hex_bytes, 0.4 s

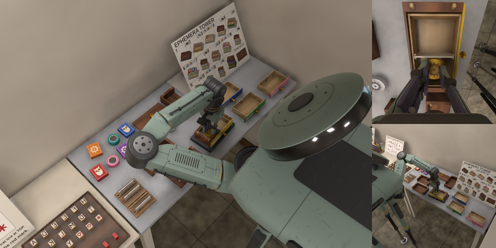R 104 1140 814, 0 100 0, 78 0 -62, 20. Base. Camera 2005, 0 81 59, 100 0 0

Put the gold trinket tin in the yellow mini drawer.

7E880580A800800800D5C800800800
